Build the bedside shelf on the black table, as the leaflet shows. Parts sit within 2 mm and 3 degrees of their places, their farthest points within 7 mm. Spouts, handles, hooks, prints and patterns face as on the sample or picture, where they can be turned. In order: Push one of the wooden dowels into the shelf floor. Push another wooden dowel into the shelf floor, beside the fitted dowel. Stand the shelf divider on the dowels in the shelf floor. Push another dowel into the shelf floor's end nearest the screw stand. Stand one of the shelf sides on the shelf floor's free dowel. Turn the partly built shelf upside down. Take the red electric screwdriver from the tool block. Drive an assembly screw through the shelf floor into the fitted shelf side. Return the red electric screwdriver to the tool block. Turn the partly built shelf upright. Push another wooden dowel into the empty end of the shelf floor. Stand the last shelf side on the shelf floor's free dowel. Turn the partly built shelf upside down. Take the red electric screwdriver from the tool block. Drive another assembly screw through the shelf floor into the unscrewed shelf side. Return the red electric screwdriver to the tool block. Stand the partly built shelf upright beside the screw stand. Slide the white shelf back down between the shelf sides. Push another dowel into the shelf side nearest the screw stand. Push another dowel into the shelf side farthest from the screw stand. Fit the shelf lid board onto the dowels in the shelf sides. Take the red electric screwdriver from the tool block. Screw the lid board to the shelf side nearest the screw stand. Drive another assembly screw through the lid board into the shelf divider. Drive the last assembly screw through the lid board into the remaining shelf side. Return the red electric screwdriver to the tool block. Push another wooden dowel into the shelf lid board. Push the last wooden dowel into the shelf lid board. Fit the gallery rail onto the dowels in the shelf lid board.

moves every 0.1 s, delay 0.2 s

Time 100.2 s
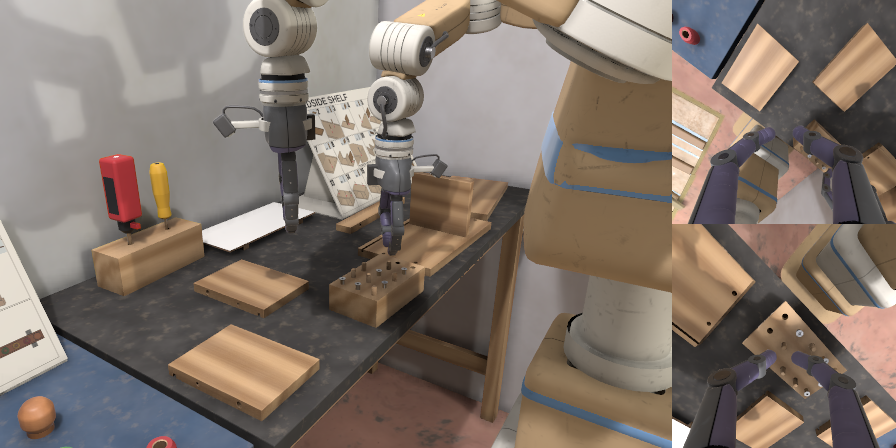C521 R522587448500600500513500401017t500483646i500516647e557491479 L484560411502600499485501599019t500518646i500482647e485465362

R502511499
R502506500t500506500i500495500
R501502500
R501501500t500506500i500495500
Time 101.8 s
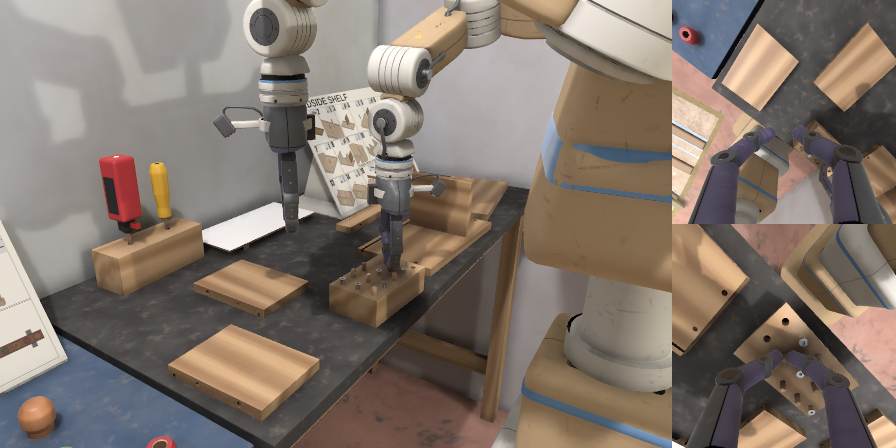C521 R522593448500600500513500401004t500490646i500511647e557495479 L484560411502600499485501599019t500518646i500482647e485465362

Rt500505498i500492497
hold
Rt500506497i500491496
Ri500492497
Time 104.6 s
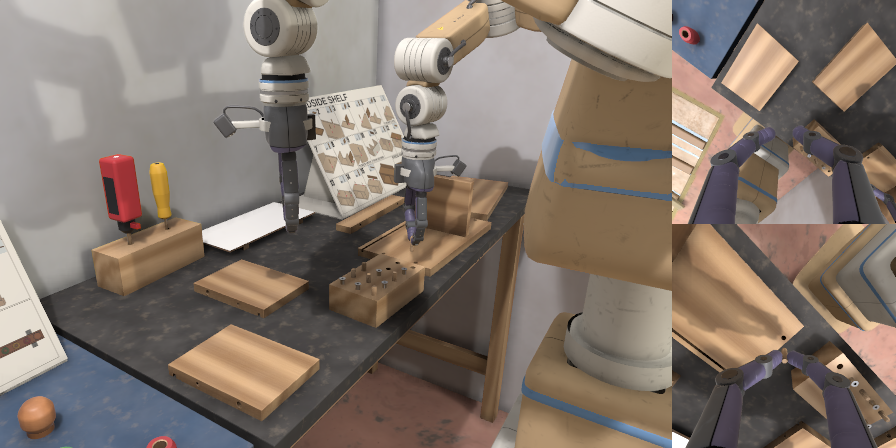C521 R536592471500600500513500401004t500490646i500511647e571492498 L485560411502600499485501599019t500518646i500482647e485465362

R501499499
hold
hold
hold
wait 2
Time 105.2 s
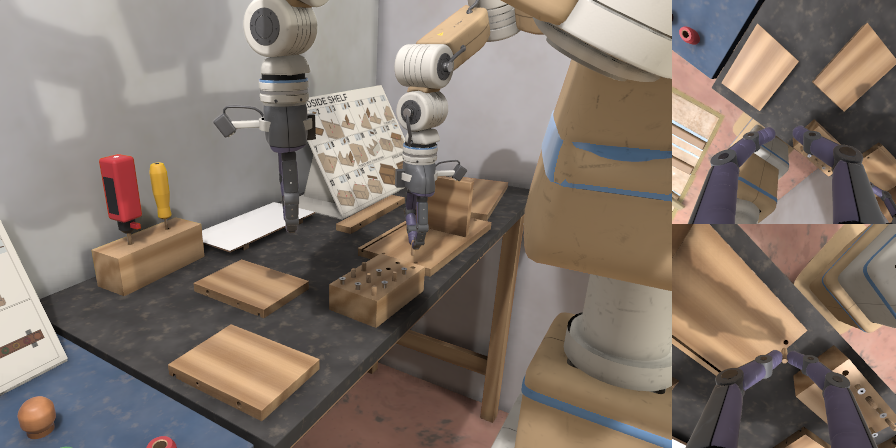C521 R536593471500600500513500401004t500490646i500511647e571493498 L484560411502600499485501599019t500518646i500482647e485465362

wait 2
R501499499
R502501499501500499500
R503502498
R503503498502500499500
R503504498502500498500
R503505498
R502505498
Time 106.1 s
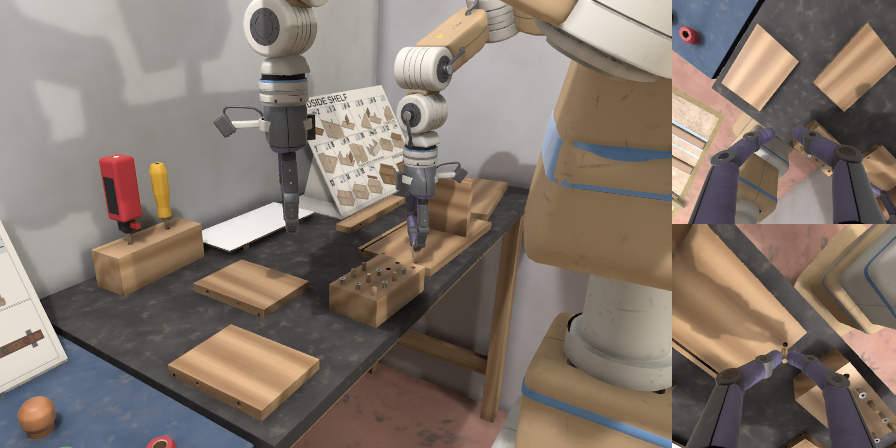C521 R536594471502600502513502401004t500490646i500511647e570494497 L484560411502600499485501599019t500518646i500482647e485465362

R501504499
R501503499
R501502499
R501501499
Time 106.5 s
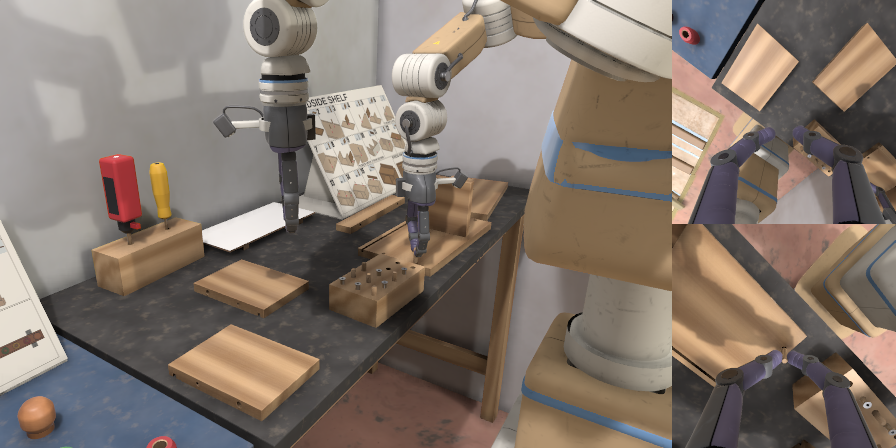C521 R537596470503600503513502401004t500490646i500511647e569496496 L484560411502600499485501599019t500518646i500482647e485465362

R501500499
Rt500505498i500494498
Rt500506497i500493497
Rt500505498i500494498
Rt500501499i500498499
R501498499t500499500i500501500
Rt500497500i500504500
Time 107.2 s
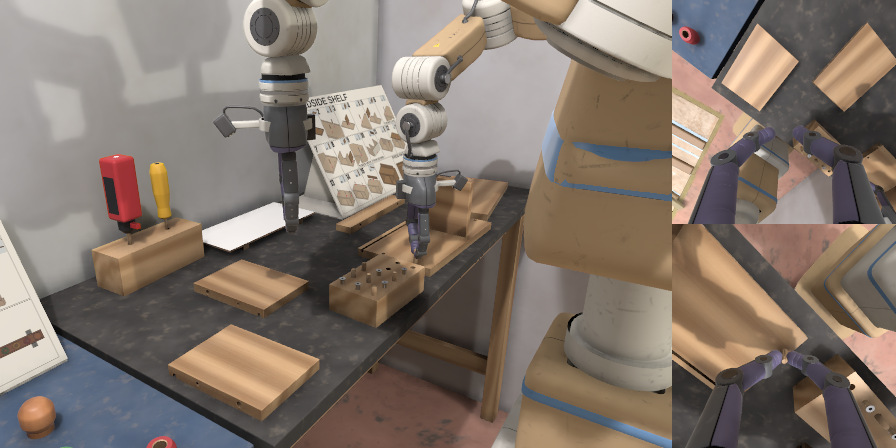C521 R537597470503600502513502401005t500489646i500511646e569496496 L485560411502600499485501599019t500518646i500482647e485465362

R500498500t500495500i500506500
R500497500t500491500i500508500
R501497500t500494500i500505500
R502495500
R501494500499500501500
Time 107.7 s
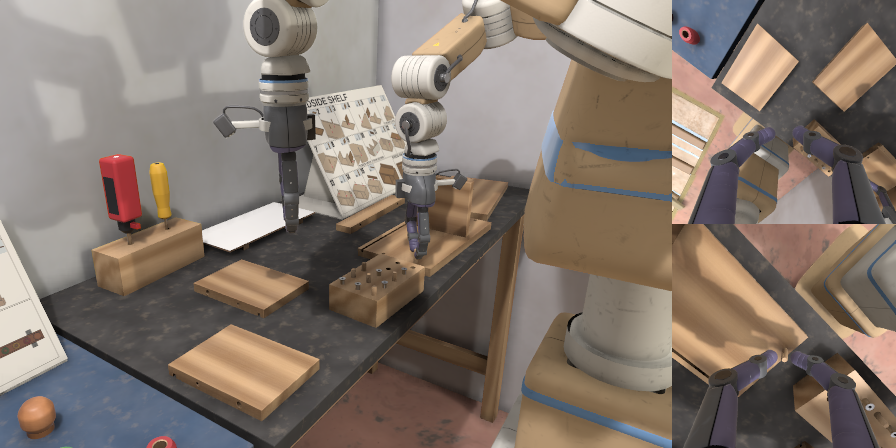C521 R537597470503600502513502401020t500481646i500518646e569496496 L484560411502600499485501599019t500518646i500482647e485465362

R500491501498500502500
R500490503
R500492506499500502500
R500495507
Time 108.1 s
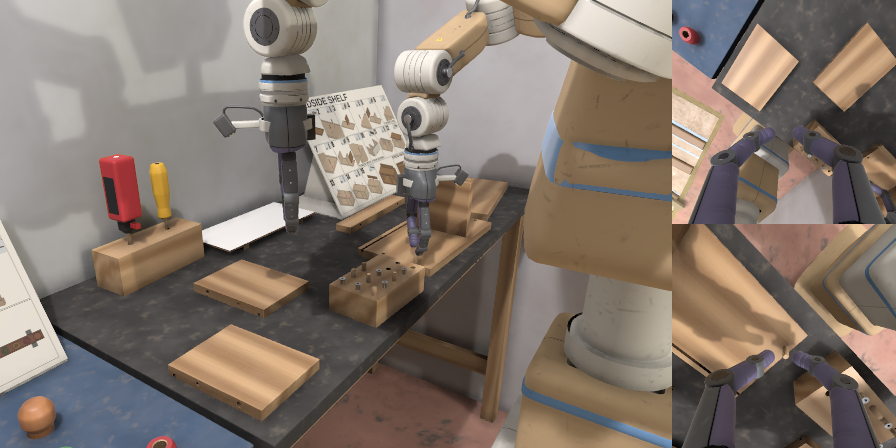C521 R537594471501600501513501401021t500481646i500518646e571494498 L484560411502600499485501599019t500518646i500482647e485465362

R500496507
R500498505
hold
R501499500
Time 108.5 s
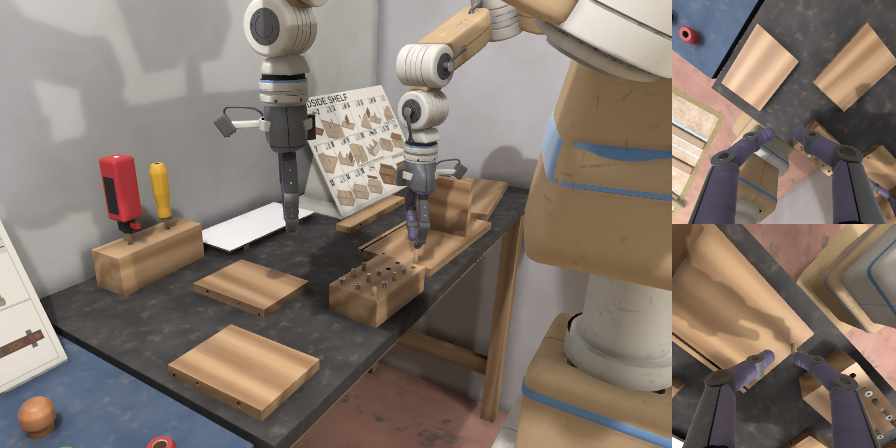C521 R536593474500600500513500401021t500481646i500518646e573493500 L484560411502600499485501599019t500518646i500482647e485465362

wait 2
R501499499
R500501499
R500503499
R501505499
R501507500i500500501
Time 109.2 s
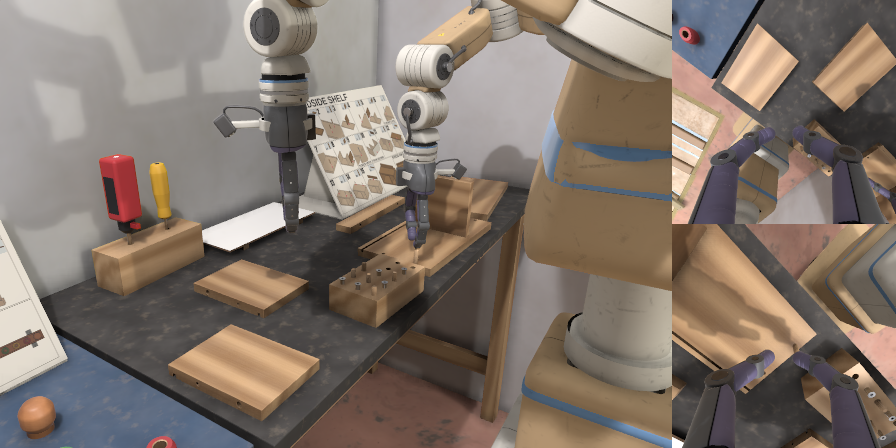C521 R536593474500600500513500401021t500481646i500518646e573494500 L485560411502600499485501599019t500518646i500482647e485465362

R501509500
R501511501i500502502
R501513501
R501513502i500503504
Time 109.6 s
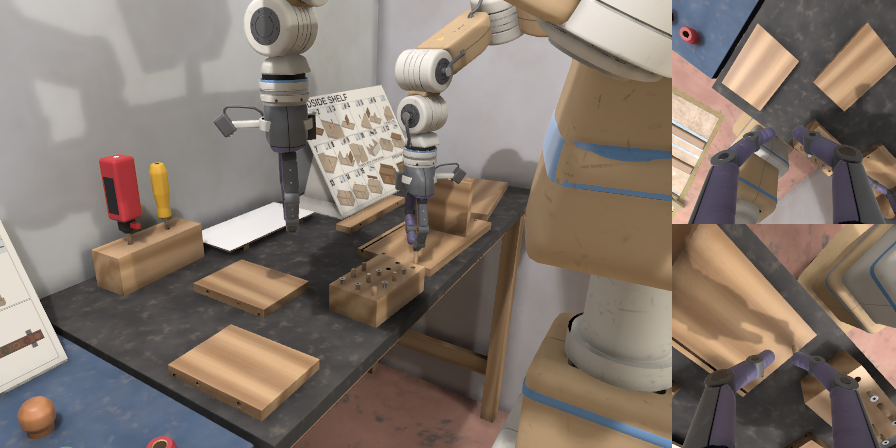C521 R536595474500600499513499401019t500481646i500516644e573495500 L485559411502600499485501599019t500518646i500482647e485465362

R501514503i500504505
Ri500506506
Ri500507507
Ri500508508
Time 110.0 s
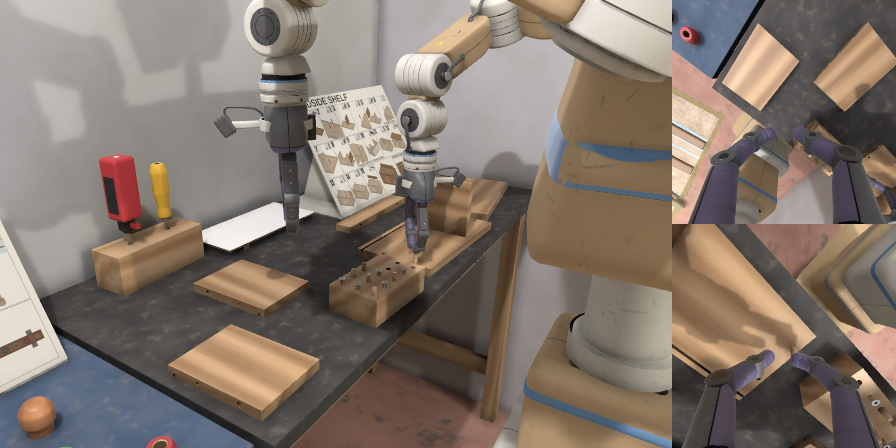C521 R536597473500600499514499401017t500481646i500515642e573496499 L485560411502600499485501599019t500518646i500482647e485465362

Ri500509509
L501499500500499500500t500506500i500494500
R501508503i500510509 L500500500500496500500t500518500i500482500
R501504503i500511509 L498503498500491500500t500529500i500471500
R501500503i500512508 L497507496500483501500t500535500i500464500
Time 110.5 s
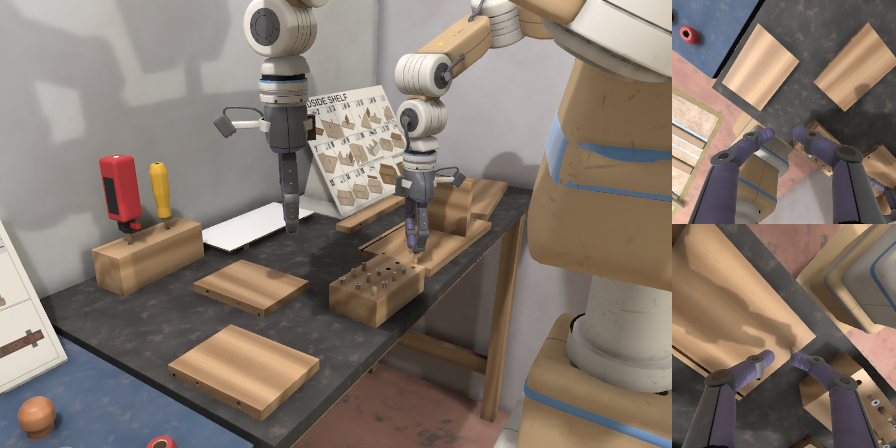C521 R536596473500600498514498401017t500481646i500515644e573496500 L485560411502600499484501599025t500521646i500480647e485466362

R501496501i500512506 L496510494500476501500t500537500i500461500
R502494499i500511504 L495513491500469501500t500526500i500469499
R502493498i500510502 L494515489500464501500
R501493499i500498497 L494516488500462501500t500507499
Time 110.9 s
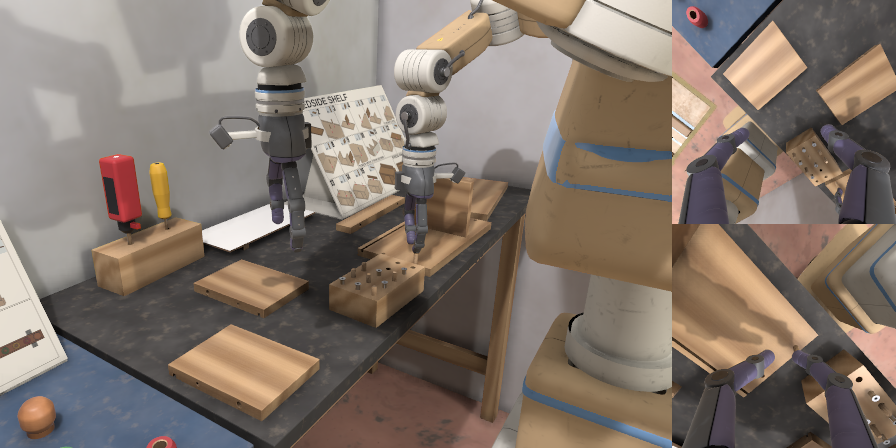C521 R536594475500600499513499401024t500481646i500521651e573494500 L482564409501600499457501590109t500564647i500438648e481470360

R501495499i500493495e497495498 L493517489499462500500
Ri500492495 L492518489499461500500
L493517490500462501500
L493517490500462501500
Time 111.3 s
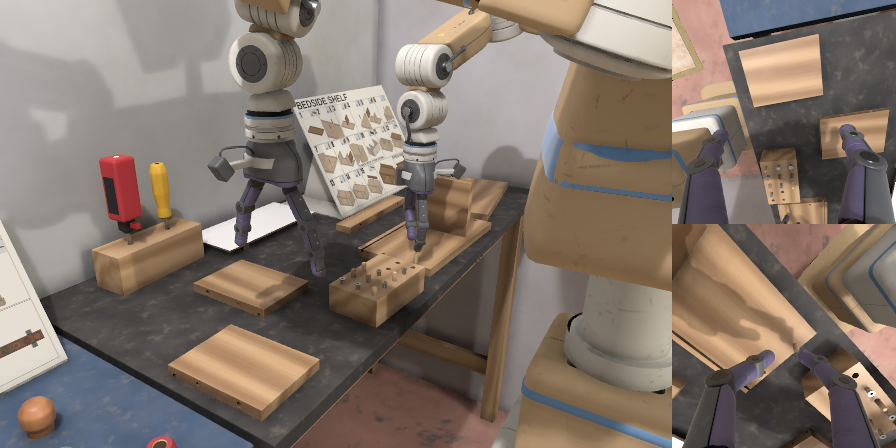C521 R536593474500600500513500401024t500481646i500521649e573492500 L479571405502600499416502555126t500575646i500426647e478478356

L493517490500462501500e494516493
L492517490500462501500e496515495
L492517490500461501500
L493517489500462500500
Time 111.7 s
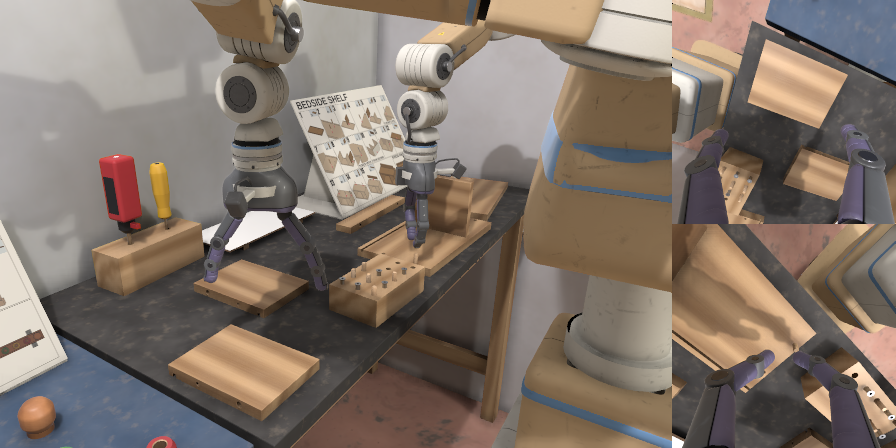C521 R536592474500600500513500401021t500481646i500518647e573492500 L476579401501600500400501502126t500575646i500426647e475485353

L493516490500463501500
L493516490500463501500
L494515491500464501500
L494513492500469500500
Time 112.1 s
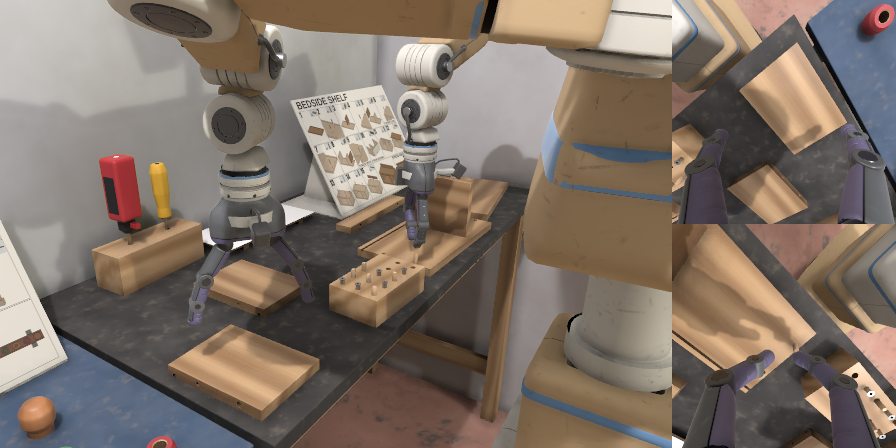C521 R536593474500600500513500401021t500481646i500518647e573492500 L472586397500600500414500449126t500575646i500426647e473492349

L496510494501477500500
L498506495500485501500
L500502497500492501500
L501500499500497500500
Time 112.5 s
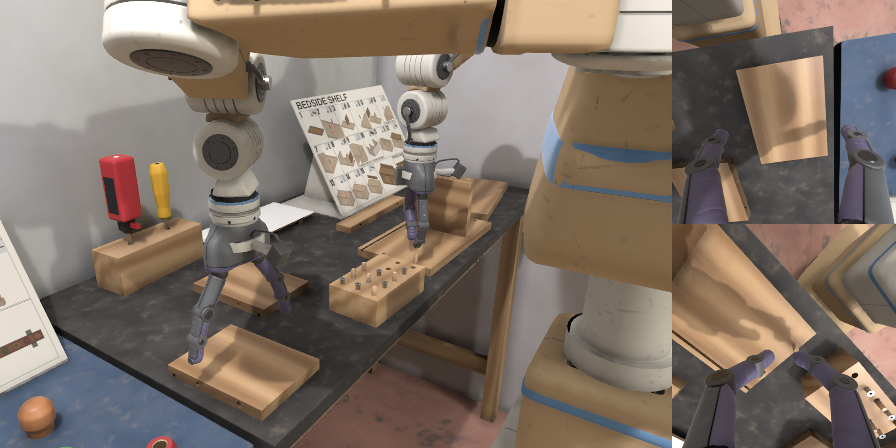C521 R536593474500600500513500401021t500481646i500518647e573492500 L469592394500600500441500419126t500575646i500426647e473497347

hold
hold
hold
L502502500
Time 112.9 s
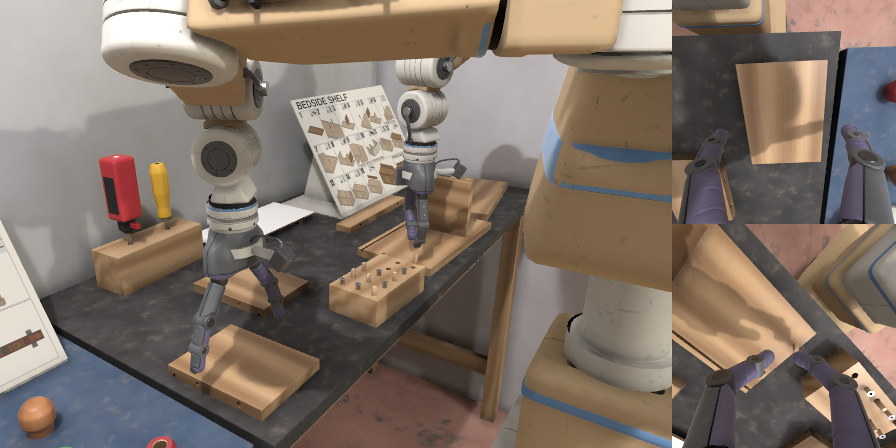C521 R536593474500600500513500401021t500481646i500518647e573492500 L469593394500600500445500416126t500575646i500426647e473498346

L502507499
L502512499
L501515499500499500500
L501517499
L501516499t500494500i500505500
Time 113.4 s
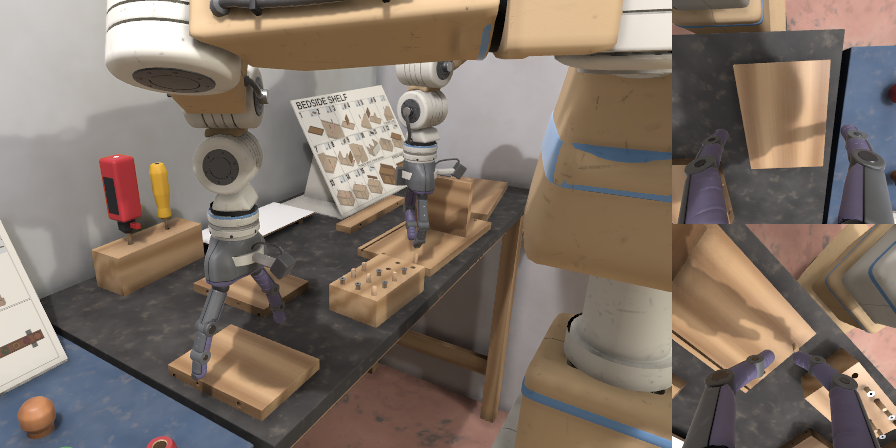C521 R536593474500600500513500401021t500481646i500518647e573492500 L470597394500600500445500416126t500575646i500426647e473501347

L502512499
L501507499t500495500i500505500
Lt500496500i500504500
Li500504500
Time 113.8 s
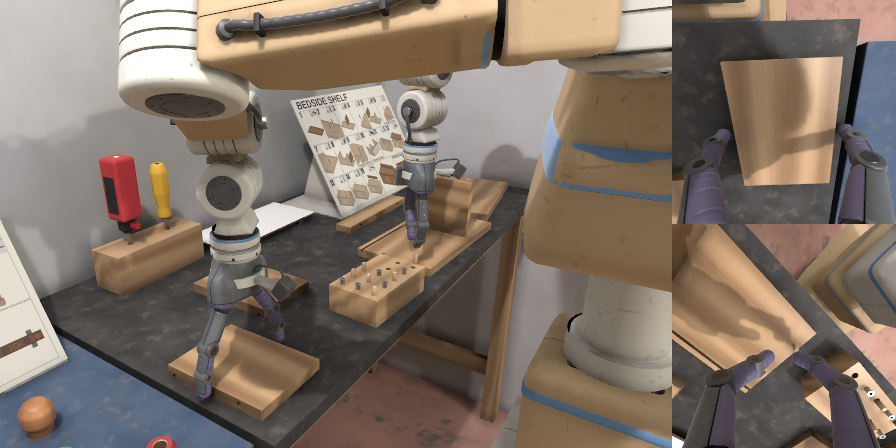C521 R536593474500600500513500401021t500481646i500518647e573492500 L470603393500600500446500416121t500569646i500431647e474505348

Lt500497500i500504500
Lt500501500i500504500
Lt500499501i500503501
Lt500492502i500512502
Lt500484503i500521503
Lt500482503i500525503
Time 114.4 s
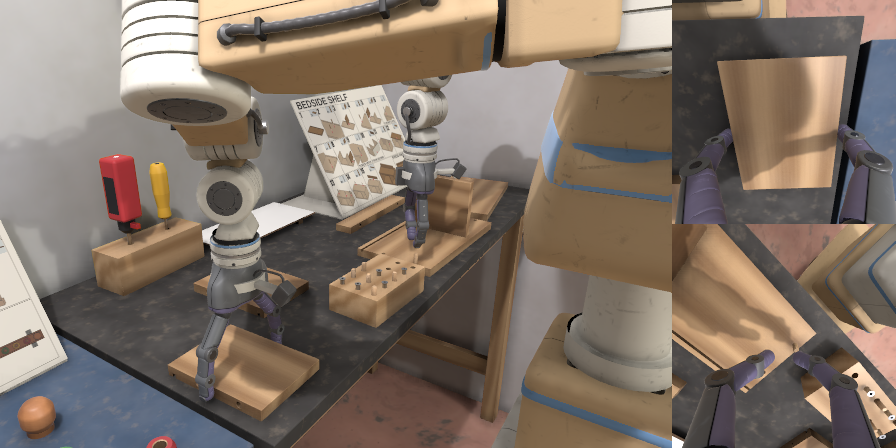C521 R536593474500600500513500401021t500481646i500518647e573492500 L469604393500600500446500416112t500565647i500437647e474505348

Lt500482502i500526502
R501498499t500496500i500505500
R501494495499501500500t500489500i500511500 L502496500i500526502e500497503
R501489490498504501500t500490500 L502492500e500493500
R500480481496507502500 L501486499e499491499
R499472472494510503500 L501480499e499488496
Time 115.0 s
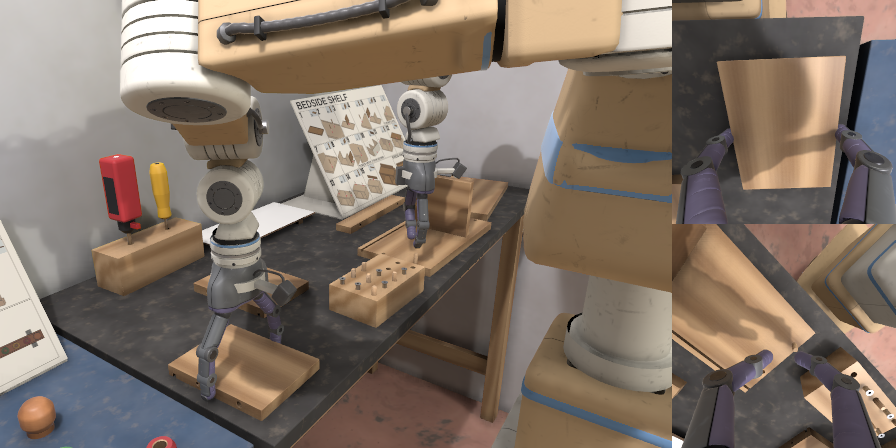C521 R536591473500600499512499401033t500474646i500524647e573492500 L470603394500600500446500416112t500565647i500437647e474504348

R499464464492513503500 L506474500503500499500e496487493
R499459460491515504500 L511471503506500496500e495487486
R499457457491516504500 L520471506512500492500e494490473
R499456457490516503500 L529471509517501488500
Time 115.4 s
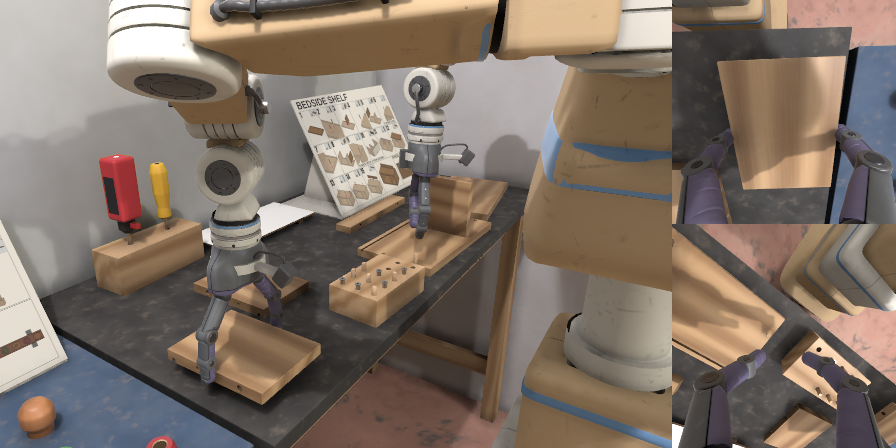C521 R535579460494599491496491401042t500470646i500529647e575486500 L471595394501600503446503416112t500565647i500437647e472498344

R498455456489517502500 L540472513524501484500
R499456456489516501500 L547473516528501480500
R499457456489516501500 L550473517530501479500
R499457457488516501500 L551473518531501479500
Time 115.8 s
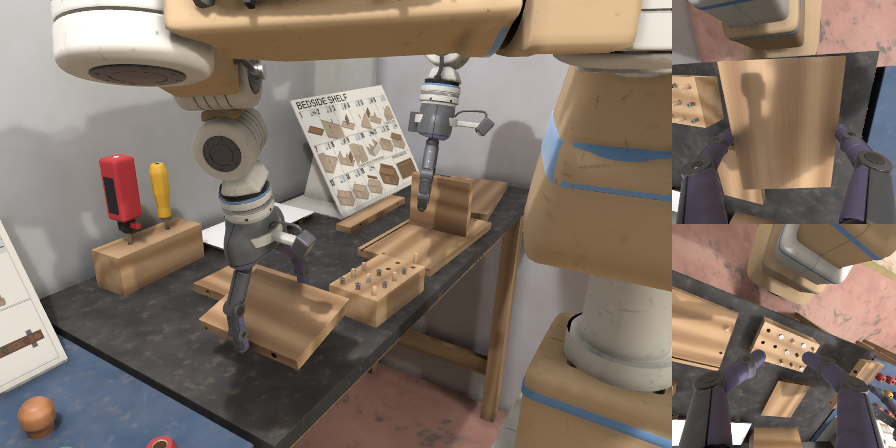C521 R534561442486597479473476407042t500470646i500529647e574478498 L485584399519594530449535422112t500565646i500437647e471499325

R499465461489514501500e496486491 L548474517530501480500
R498474465490512501500 L545476517528501481500
R497486472493508500500 L537481514523500485500
R496496479495506500500 L528485511518500488500e508519491
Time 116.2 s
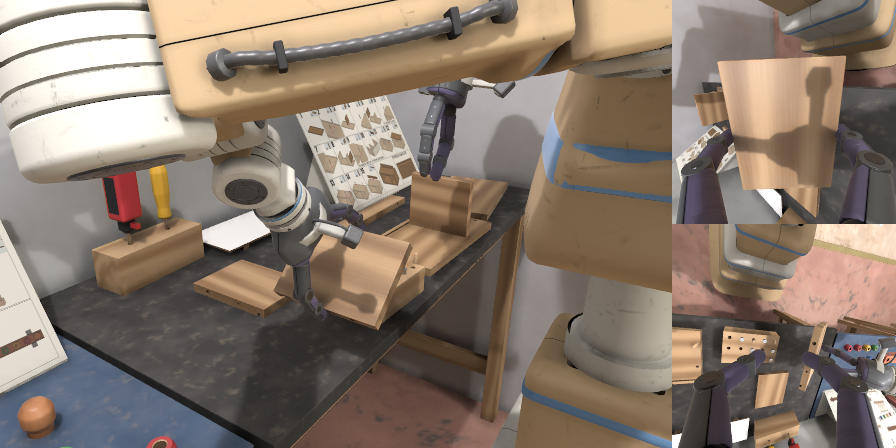C521 R533545425479593469455463419042t500470646i500529647e571472493 L505572407543565563464576446112t500565646i500437647e475510309

R497503488 L516490506511500493500e504509497
R499506494 L508495503505500497500
R501504498
L502499500501500499500
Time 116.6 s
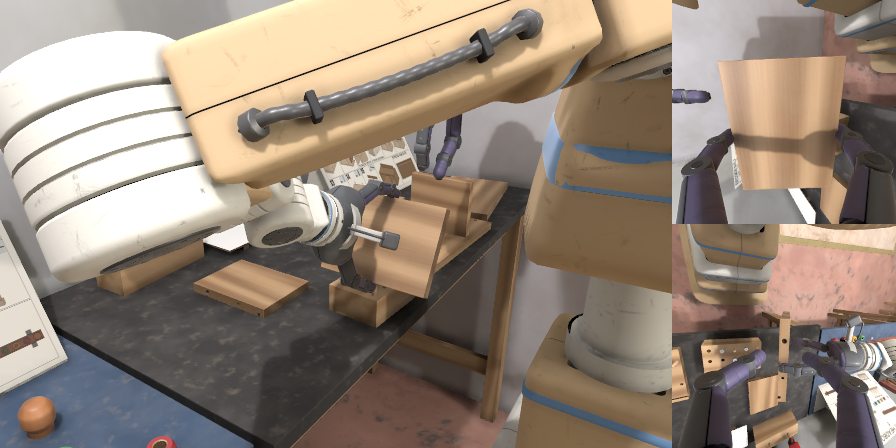C521 R531544417477591465449458425042t500470646i500529647e568473490 L515567412551543575475590465112t500566646i500437647e477515307

hold
hold
hold
hold
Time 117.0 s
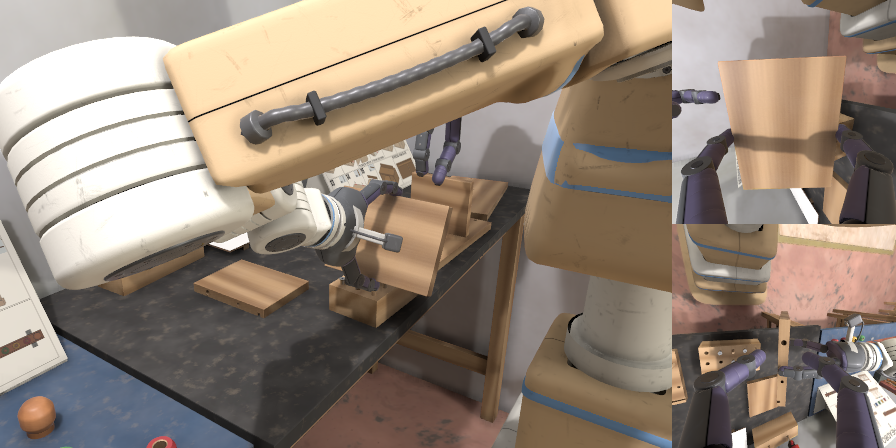C521 R531545416477591465450458425042t500470646i500529647e567473490 L515567412551542575476591466112t500566646i500437647e477515306

R501499501 L502498501
hold
R502499501 L502499501
hold
hold
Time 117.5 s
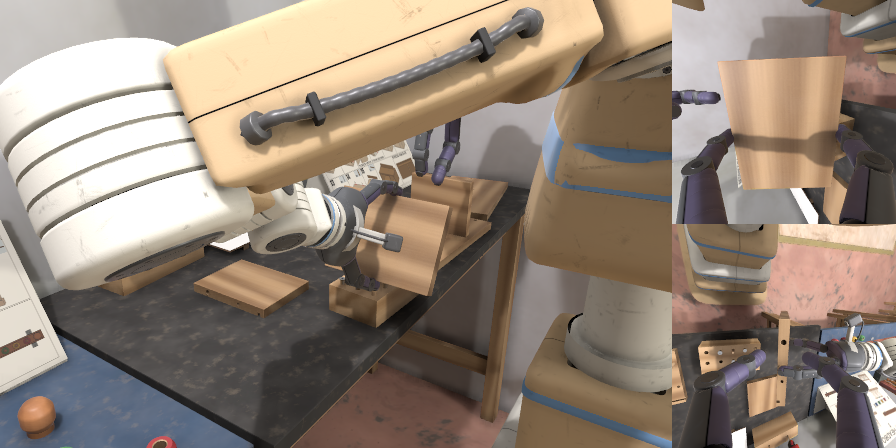C521 R531545416477591465450458425042t500470646i500529647e567473490 L515567412551542575476591466112t500566646i500437647e477515307

hold
R501502499
R500507497
R498513495 L501498500
R497518493500501501500
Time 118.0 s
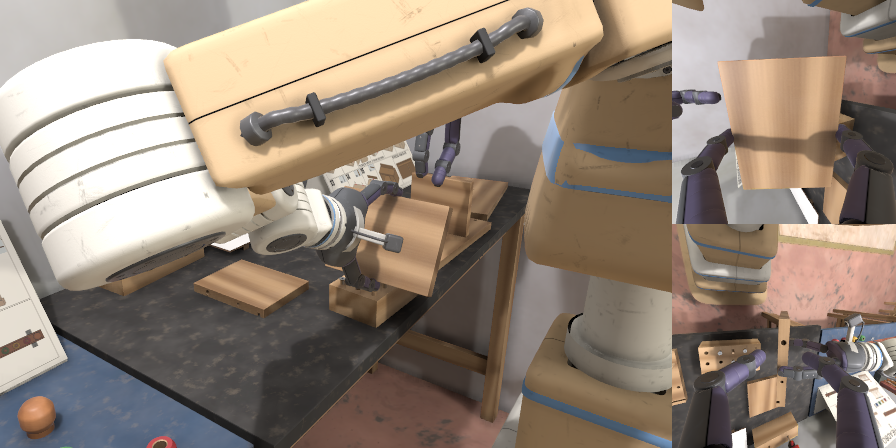C521 R531546416477591465450458425042t500470646i500529647e567475489 L515567412551542575476591466112t500566646i500437647e477516307

R495523491
R495526490
R494527490
R494527490
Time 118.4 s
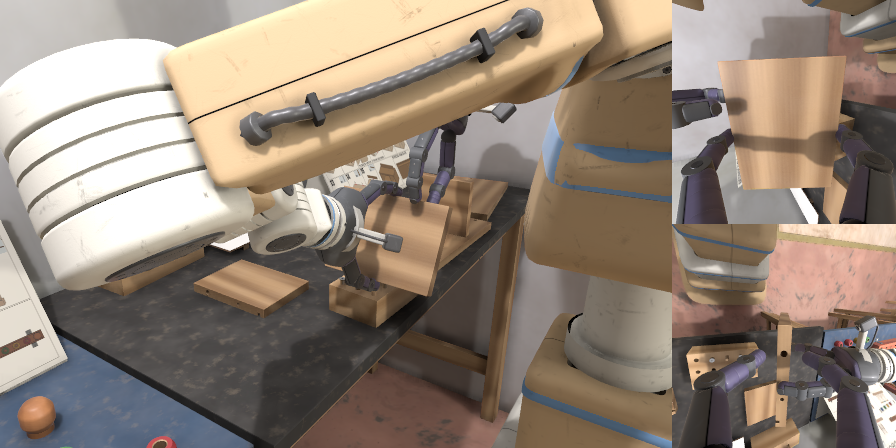C521 R528556412476591465449458425042t500470646i500529647e562482486 L515567412551542575476591466112t500566646i500437647e477516307

R495526490
R495525490e491518488
R495523491e494516489
R496520492t500505500i500495500e495514491
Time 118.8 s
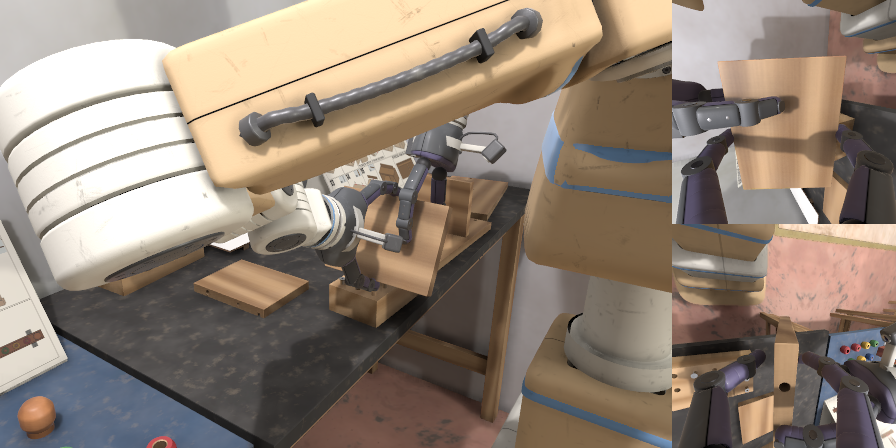C521 R525568408476591465449458425042t500470646i500529647e558490481 L515567412551542575476591466112t500566646i500437647e477516307

R497515494
R499509497t500505500i500495500
R500504499t500505500i500495500
R501500500t500505500i500495500
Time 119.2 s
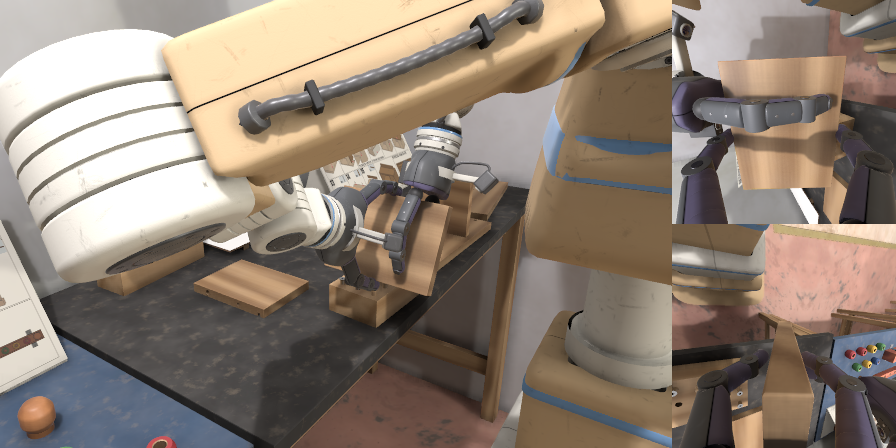C521 R523575405476591465449458425033t500475646i500525647e557495478 L515567412551542575476591466112t500566646i500437647e477515307

Rt500505500i500495500
Rt500505500i500495500
Rt500505500i500495500
Rt500505500i500495500
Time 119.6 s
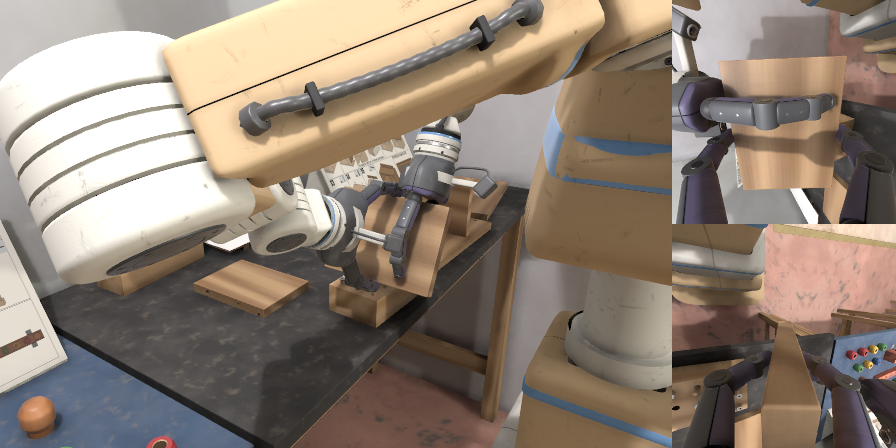C521 R523575405476591465449458425022t500481646i500519647e557495478 L515567412551542575476591466112t500566646i500437647e477515307

Rt500505500i500495500
Rt500505500i500495500
Rt500505498i500494498
Rt500520490i500471485
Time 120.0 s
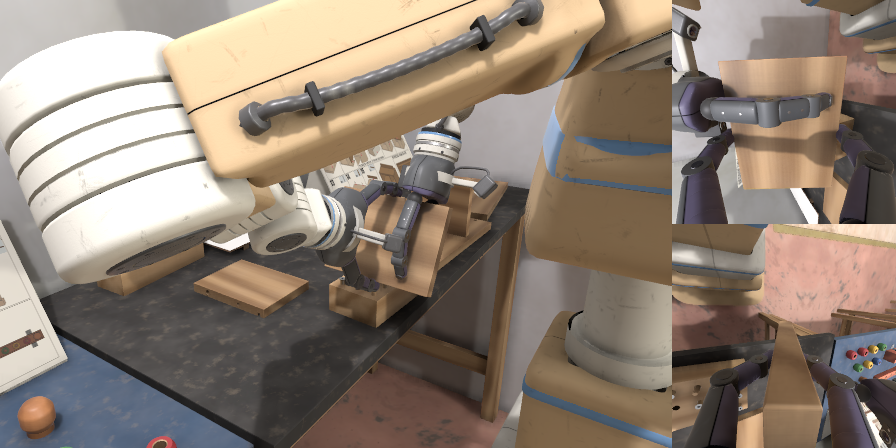C521 R523575405476591465449458425013t500486647i500515647e557495478 L515567412551542575476591466112t500566646i500438647e477515307

Rt500532479i500455466
Rt500537473i500449456
Ri500450458
hold
Ri500450458
Rt500536475 Lt500483502i500522502
Lt500493502i500510502
Lt500501500i500499500
L501498499t500503500i500497500
Lt500504500i500496500
L499497497t500508500i500491500
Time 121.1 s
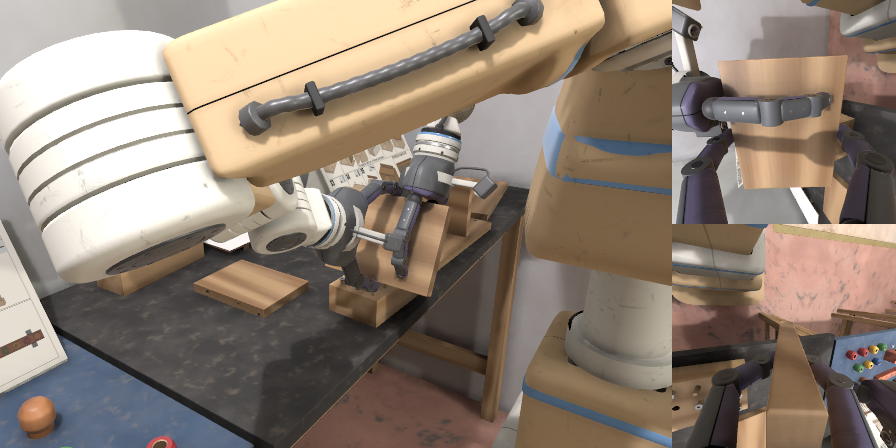C521 R523576405476591465449458425009t500488645i500514646e556495478 L515567412551542575476591466117t500569646i500435647e477515307

L498496495t500506500
L494492489t500503500
L489488482
L486487478
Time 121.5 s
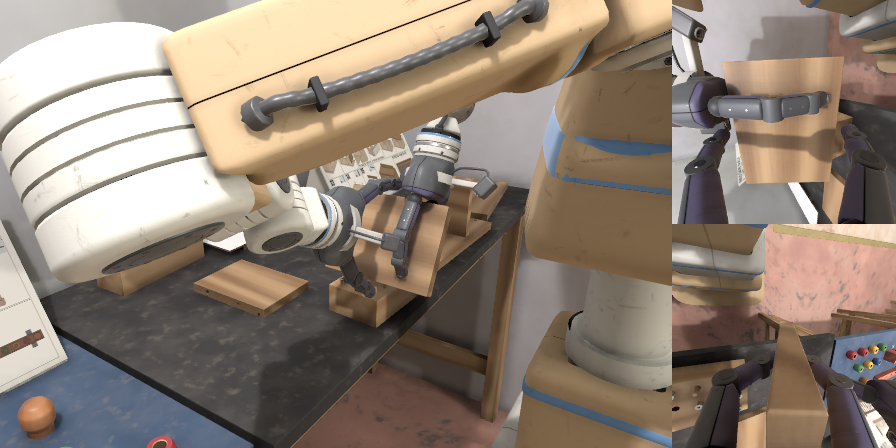C521 R523576405476591465449458425009t500488645i500514646e557496478 L513565408551542575476591466126t500575646i500426647e478513304

L486487478
L489489483
L493491488
L498495494
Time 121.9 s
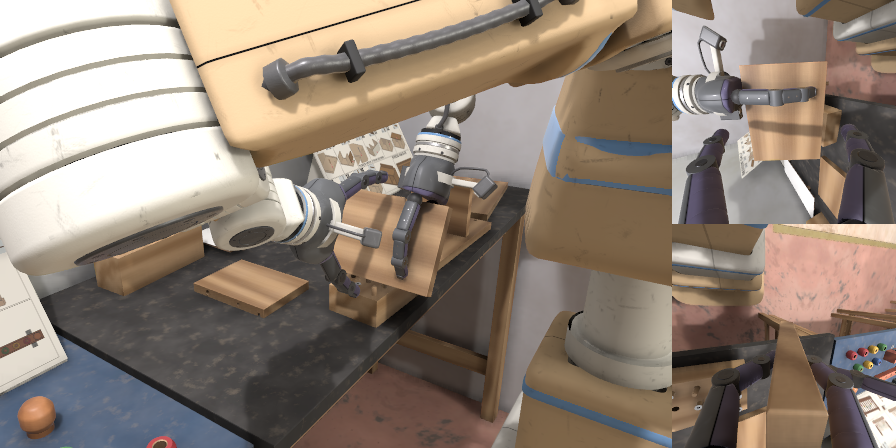C521 R523576405476591465449458425009t500488645i500514646e557496478 L507561400551542575476591466126t500575646i500426647e480508296

L500497498
hold
hold
R503497507502500499500
R504497515503500498500
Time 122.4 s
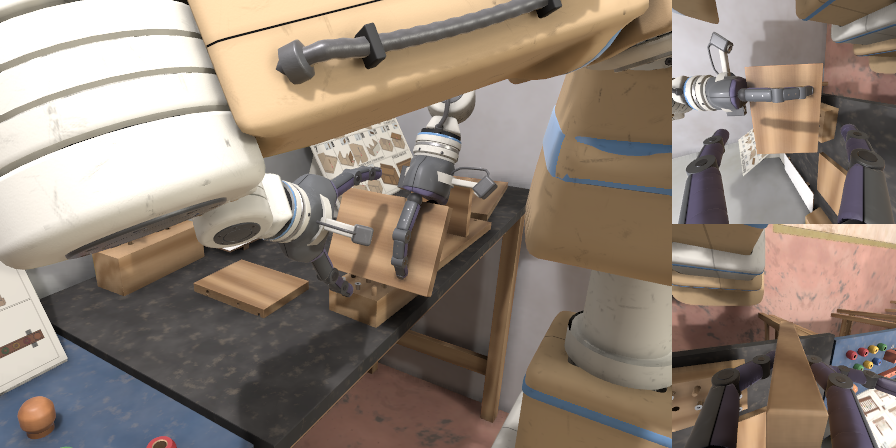C521 R523576405476591465449458425009t500488645i500514646e557496478 L506559399551542575476591466126t500575646i500427647e481507294

R507497527504501497500
R509497539506501496500
R512497550508501495500
R513497556509501494500
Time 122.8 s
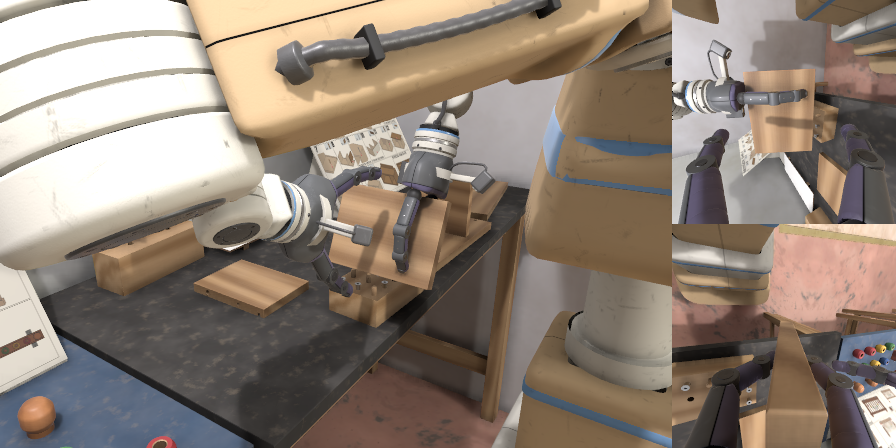C521 R525575416480593471447464423009t500488645i500514646e559493484 L506560399551542575476591466126t500575646i500427647e481507294

R513497559509501493500e517482520
R513499559510501493500
R513501559510501493500
R513506556509501493500
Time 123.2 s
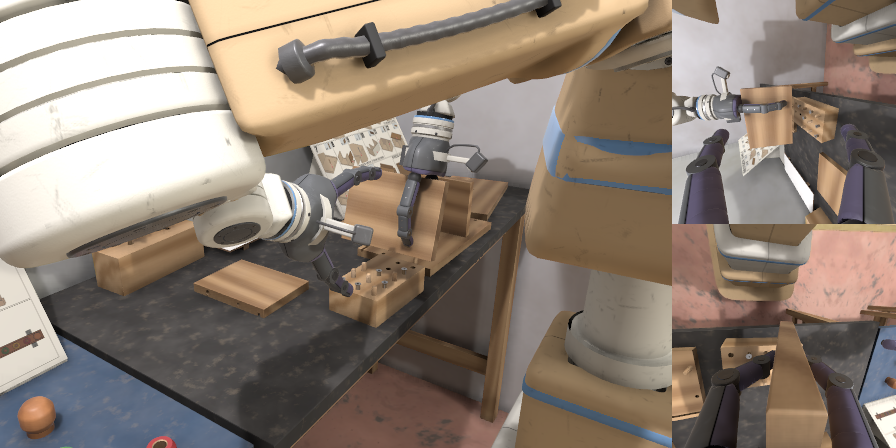C521 R530575437487597481443477421009t500488645i500514646e567486493 L506559399551542575476591466126t500575646i500427647e481507294

R513514553509501494500
R511521547508501495500
R509523538507501496500i500449457
R506519526505500497500
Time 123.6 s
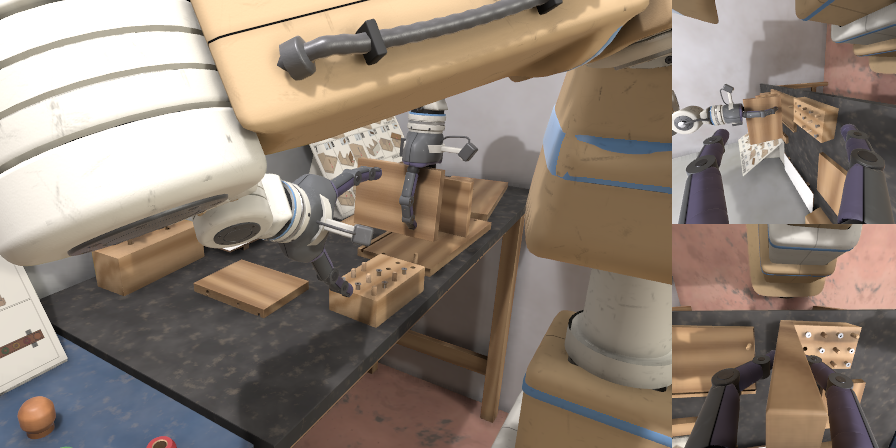C521 R535580460496600493441493420009t500488645i500514646e572487499 L506560399551542575476591466126t500575646i500427647e481507294

R505513517
R503506508502500500500
R502501503
hold
